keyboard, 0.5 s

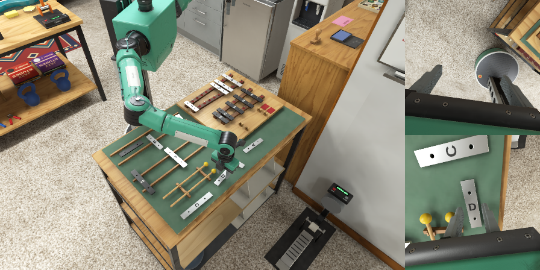R 92 1014 653, -1 100 0, 77 0 -64, 34. L 171 743 1654, 0 100 0, -33 0 -94, 110. Base. Camera 1054, 0 76 65, 100 0 0

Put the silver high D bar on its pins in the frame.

R> a1 f17 w1
